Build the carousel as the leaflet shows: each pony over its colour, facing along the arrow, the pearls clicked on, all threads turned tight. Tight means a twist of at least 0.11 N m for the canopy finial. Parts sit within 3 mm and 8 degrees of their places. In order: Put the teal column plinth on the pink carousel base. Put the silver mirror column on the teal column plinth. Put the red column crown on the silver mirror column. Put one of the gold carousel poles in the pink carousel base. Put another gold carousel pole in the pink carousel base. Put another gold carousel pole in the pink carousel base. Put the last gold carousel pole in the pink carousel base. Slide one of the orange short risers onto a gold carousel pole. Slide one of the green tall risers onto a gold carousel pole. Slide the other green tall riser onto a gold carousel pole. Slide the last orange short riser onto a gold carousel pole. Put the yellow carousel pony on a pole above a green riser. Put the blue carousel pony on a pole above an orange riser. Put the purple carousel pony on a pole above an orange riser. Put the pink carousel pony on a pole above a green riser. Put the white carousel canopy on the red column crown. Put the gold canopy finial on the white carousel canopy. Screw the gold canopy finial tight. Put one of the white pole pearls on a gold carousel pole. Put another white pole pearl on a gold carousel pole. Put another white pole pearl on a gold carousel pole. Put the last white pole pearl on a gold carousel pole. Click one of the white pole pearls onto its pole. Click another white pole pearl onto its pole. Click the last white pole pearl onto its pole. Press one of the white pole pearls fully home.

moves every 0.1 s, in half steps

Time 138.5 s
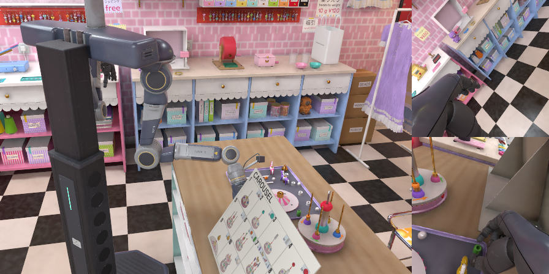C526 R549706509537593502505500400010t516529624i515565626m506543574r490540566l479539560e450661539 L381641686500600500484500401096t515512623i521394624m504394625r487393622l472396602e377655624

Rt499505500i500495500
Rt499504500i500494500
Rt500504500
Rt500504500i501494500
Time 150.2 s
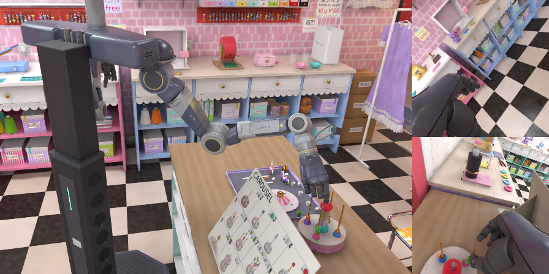C526 R595662481531595501497502400014t515526625i515568626m507543574r490541566l479539559e511641535 L381641686500600500484500401096t515512623i521394624m504394625r487393622l472396602e377655624

R499478520499472522500
R499486520499470522500
R499490520497470523500
R499492522495470523500
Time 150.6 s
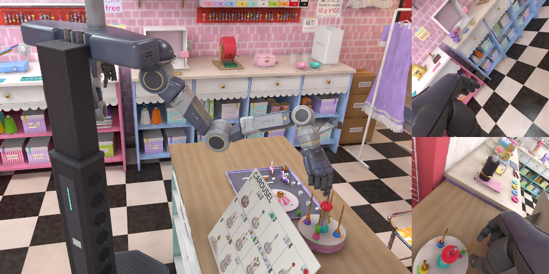C526 R595659486513599504519502402014t515526625i515568626m507543574r490541566l479539559e514638534 L381641686500600500484500401096t515512623i521394624m504394625r487393622l472396602e377655624

R499494524495470523500
R497496525493470521500
R497498523491470520500
R497500523491472521500
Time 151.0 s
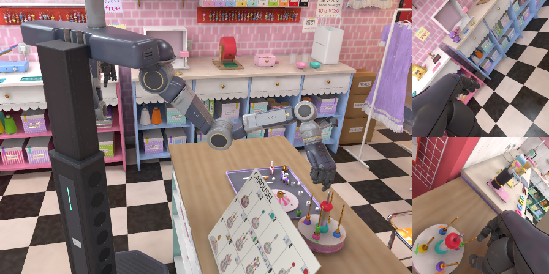C526 R594658491495600500541501409014t515526625i515568626m507543574r490541566l479539559e515637534 L381641686500600500484500401096t515512623i521394624m504394625r487393622l472396602e377655624

R499502524489472522500
R499504524487470520500
R497504525486470518500
R495506525486470516500
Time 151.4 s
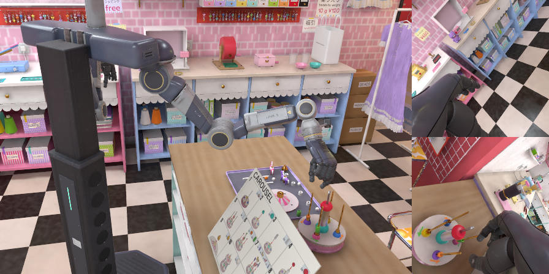C526 R594659496481597487560501420014t515526625i515568626m507543574r490541566l479539559e515637535 L381641686500600500484500401096t515512623i521394624m504394625r487393622l472396602e377655624

R496508527486470516500
R498510527484472516500
R495512525482472515500
R495514525482470515500
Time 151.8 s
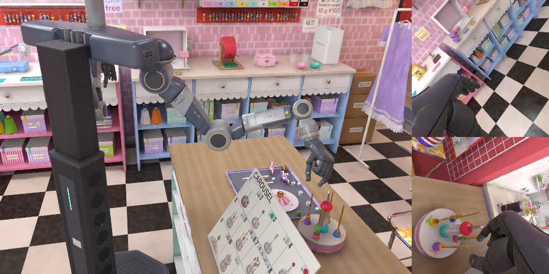C526 R593662502474592470577501436014t515526625i515568626m507543574r490541566l479539559e512640537 L381641686500600500484500401096t515512623i521394624m504394625r487393622l472396602e377655624

R496514527482470513500
R494518527482472513500
R494520525481472511500
R495524525479470509500
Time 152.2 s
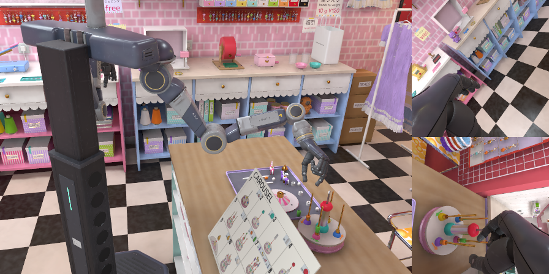C526 R593665507474583451589501455014t515526625i515568626m507543574r490541566l479539559e508644538 L381641686500600500484500401096t515512623i521394624m504394625r487393622l472396602e377655624

R494528525479470509500
R494532525479470507500
R494536525479470505500
R492544525479472505500e463524493
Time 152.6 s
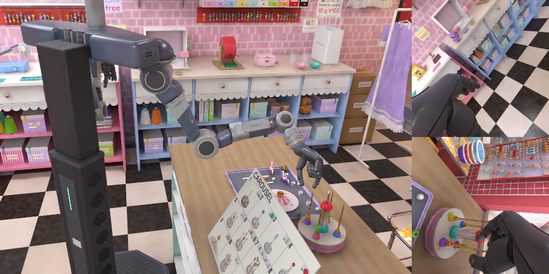C526 R592673512483572432597500477014t515526625i515568626m507543574r490541566l479539559e500650539 L381641686500600500484500401096t515512623i521394624m504394625r487393622l472396602e377655624

R492552525476472503500
R491566523478472501500
R493576521480474501500
R494578515484480500500
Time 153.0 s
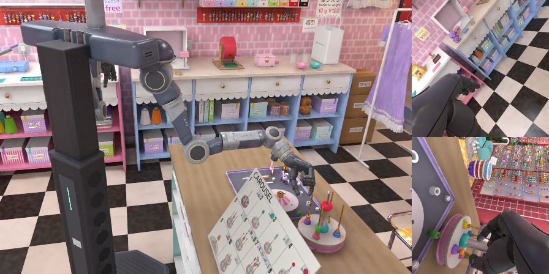C526 R591686517498559419600500497014t515526625i515568626m507543574r490541566l479539559e491654537 L381641686500600500484500401096t515512623i521394624m504394625r487393622l472396602e377655624

R495572509490486499500
R497560505
R498548502500496500500
R498526500500498500500
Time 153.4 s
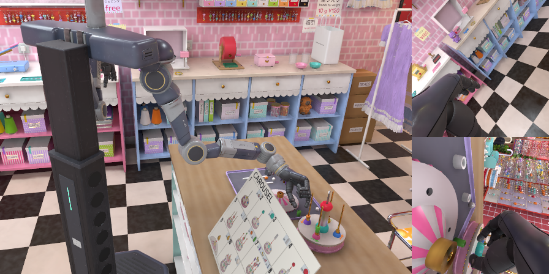C526 R591700519503555416600500504014t515526625i515568626m507543574r490541566l479539559e490655538 L381641686500600500484500401096t515512623i521394624m504394625r487393622l472396602e377655624

hold
hold
R498508498
R498520498
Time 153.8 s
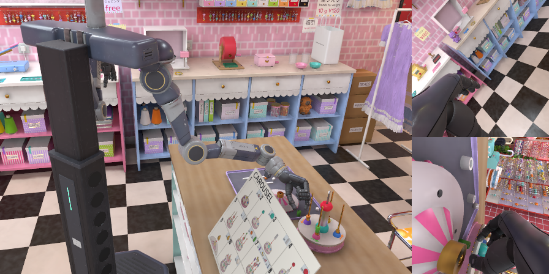C526 R591702518503555416600500504014t515526625i515568626m507543574r490541566l479539559e490655538 L381641686500600500484500401096t515512623i521394624m504394625r487393622l472396602e377655624

R500522498
R500518498
R498512498
R498508500
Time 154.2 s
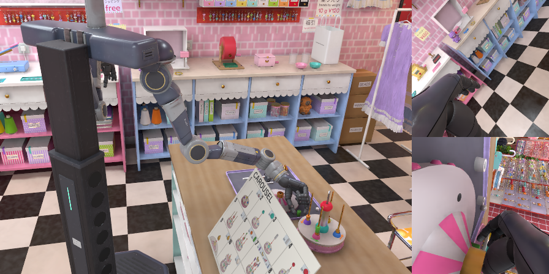C526 R591707518503554416600500504014t515526625i515568626m507543574r490541566l479539559e491654538 L381641686500600500484500401096t515512623i521394624m504394625r487393622l472396602e377655624

hold
R498500498
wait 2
Rt500505500i500494500
Rt500506500i500493500
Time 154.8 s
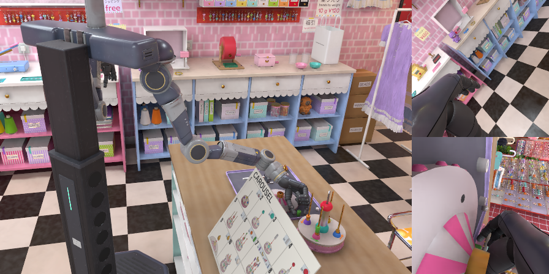C526 R591707518503555416600500504013t515527625i515566626m507543574r490541566l479539559e492654538 L381641686500600500484500401096t515512623i521394624m504394625r487393622l472396602e377655624

Ri500492500
Rt500505500i501492500
Rt500505500i501492500
Rt500503499i501493499
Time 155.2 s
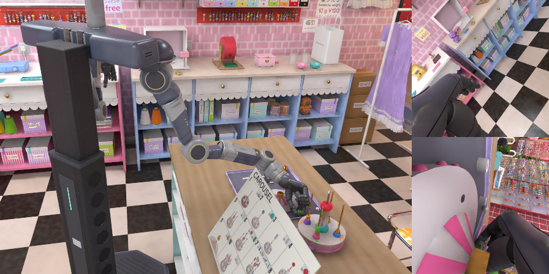C526 R591707518503555416600500504003t515533625i516558627m507543574r490541566l479539559e492654538 L381641686500600500484500401096t515512623i521394624m504394625r487393622l472396602e377655624

Rt500505498i501493497m500500499r500500499l500500499
Rm500500497r500500497l500500498
Ri501496498l500500497
Rm500500497r500500497
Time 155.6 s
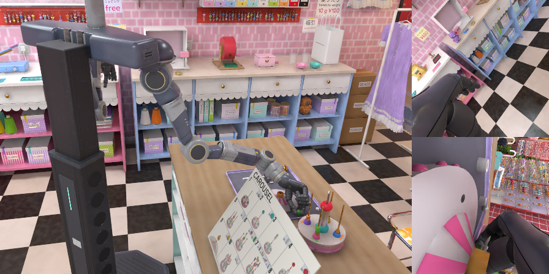C526 R591707518503555416600500504002t515533624i516556626m507544572r490541564l478540557e492654538 L381641686500600500484500401096t515512623i521394624m504394625r487393622l472396602e377655624

Rm500500497r500500497l500500498
hold
hold
R498480498
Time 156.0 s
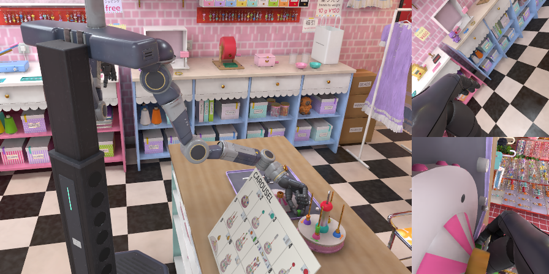C526 R591707518503555416600500504002t515533624i516556626m507544569r490540561l478540556e492654538 L381641686500600500484500401096t515512623i521394624m504394625r487393622l472396602e377655624

R498460498
R499444496
R505432493500498500500
R514420486500496498500
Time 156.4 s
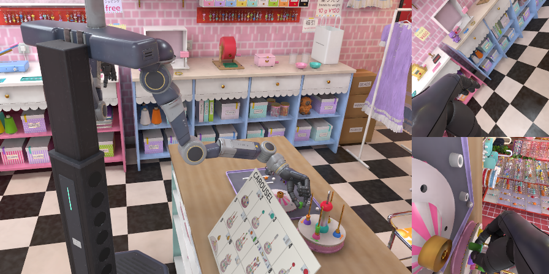C526 R592696518504555416600500505002t515533624i516556626m507544569r490540561l478540556e489655537 L381641686500600500484500401096t515512623i521394624m504394625r487393622l472396602e377655624

R521414479500494498500t502504499i500496499m500500499r500501499l501501499
R530410469500490498500
R535412465500488498500
R539420462500488498500e527484478
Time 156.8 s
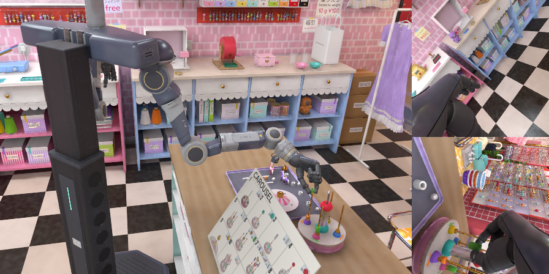C526 R599677512511555417599499512002t516533624i516556626m507544568r490541561l479541555e492654535 L381641686500600500484500401096t515512623i521394624m504394625r487393622l472396602e377655624

R539430462500488498500
R537442462502488498500t500505499
R533456465502488498500
R528480472500490498500
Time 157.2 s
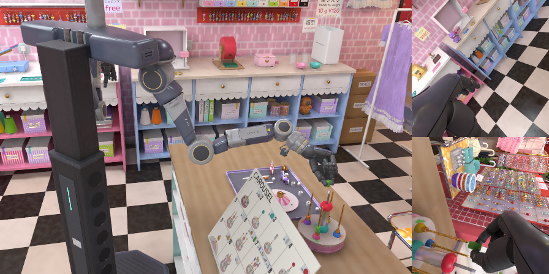C526 R608664504519555419598498521000t516535624i516556626m507544568r490541561l479541555e498650531 L381641686500600500484500401096t515512623i521394624m504394625r487393622l472396602e377655624

R519500479500492498500i501496499
R508504489
R501502496i501495499
hold
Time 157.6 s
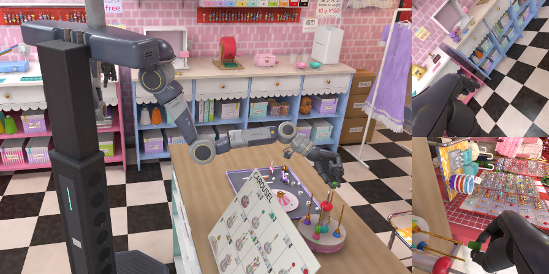C526 R611665501522555419597497524000t516535624i516555626m507544568r490541561l479541555e499649529 L381641686500600500484500401096t515512623i521394624m504394625r487393622l472396602e377655624

hold
R497498496502500502500
R497498490504500501500
R497500492504500501500
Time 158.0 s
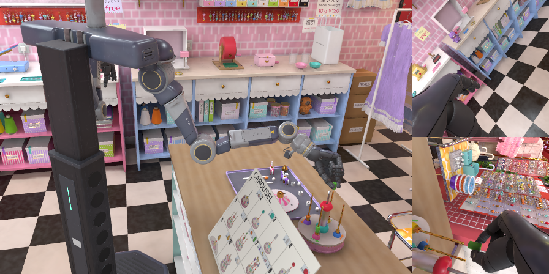C526 R611665500522556420597497524000t516535624i516555626m507544568r490541561l479541555e499649529 L381641686500600500484500401096t515512623i521394624m504394625r487393622l472396602e377655624

R497502496
R498504498
R498504500
R498504500
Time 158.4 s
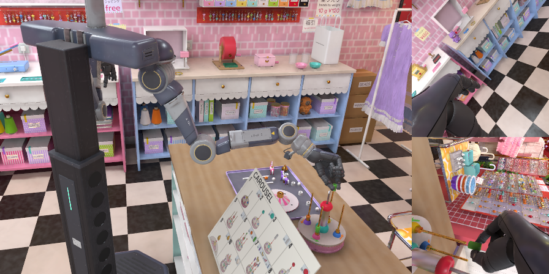C526 R611666500521557421597498524000t516535624i516555626m507544568r490541561l479541555e499649529 L381641686500600500484500401096t515512623i521394624m504394625r487393622l472396602e377655624

R498504500
R498506498
R498508498
R496508499
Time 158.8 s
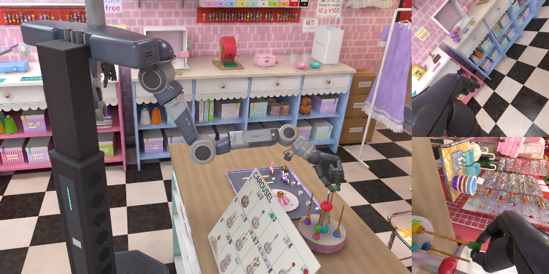C526 R611668500521557421597498525000t516535624i516555626m507544568r490541561l479541555e499649529 L381641686500600500484500401096t515512623i521394624m504394625r487393622l472396602e377655624

R496510501
R498518500
R498526500
R498534500
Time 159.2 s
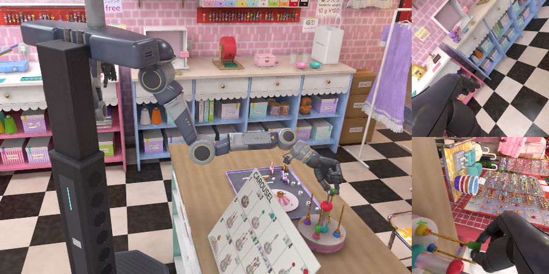C526 R611672500521557421597498524000t516535624i516555626m507544568r490541561l479541555e498650529 L381641686500600500484500401096t515512623i521394624m504394625r487393622l472396602e377655624

R496544499
R496550499
R498552498
R498552500
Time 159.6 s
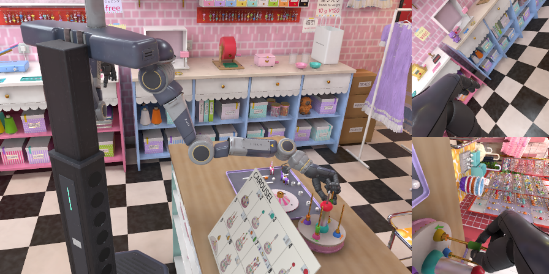C526 R611683500521557421597498524000t516535624i516555626m507544568r490541561l479541555e498650530 L381641686500600500484500401096t515512623i521394624m504394625r487393622l472396602e377655624

R498550500
R498538498
R498524498
R498512500
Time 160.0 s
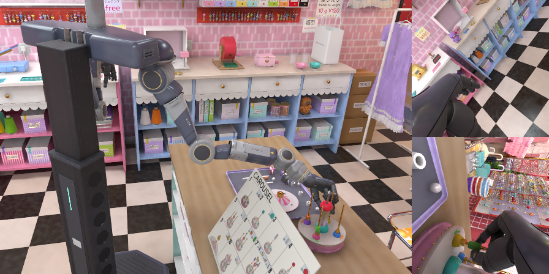C526 R611692500521557421597498524000t516535624i516555626m507544568r490541561l479541555e498650530 L381641686500600500484500401096t515512623i521394624m504394625r487393622l472396602e377655624

R498506500
hold
hold
hold
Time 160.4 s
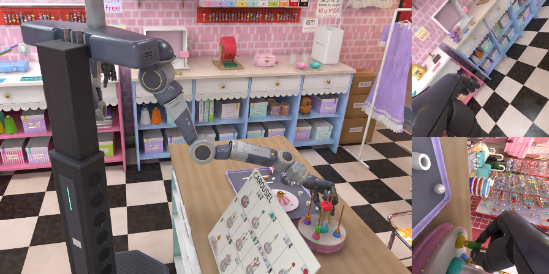C526 R611693500522557421597498525000t516535624i516555626m507544568r490541561l479541555e498650530 L381641686500600500484500401096t515512623i521394624m504394625r487393622l472396602e377655624

Rt500502499i500498499
Rt500501500i500499500
Rt500499500i500502500
Rt500497500i500503500
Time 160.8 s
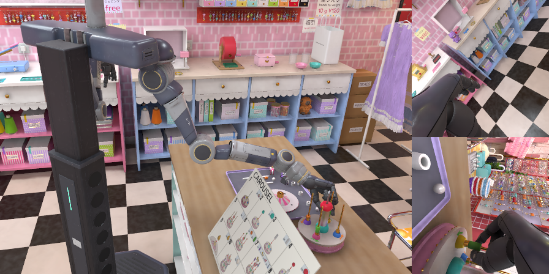C526 R611693500521557421597498525001t516534624i516556626m507544568r490541561l479541555e498650530 L381641686500600500484500401096t515512623i521394624m504394625r487393622l472396602e377655624

Rt500496500i500504500
Rt500492500i499510500m500500502r500500501l500500501
Rt499494500i499510499m500499503r500499503l500500502
Rt499497500m500500505
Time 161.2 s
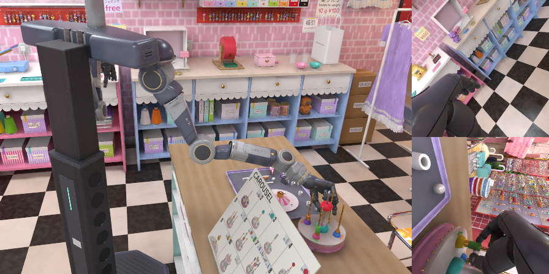C526 R611693500521557421597498525012t516527624i516565626m507543570r490541562l479541555e498650530 L381641686500600500484500401096t515512623i521394624m504394625r487393622l472396602e377655624

Ri499503500m500500502r500499503l500500502
Rm499500502r500500502
R496490501m499500502r500500502l500500502
R496476503502500500500
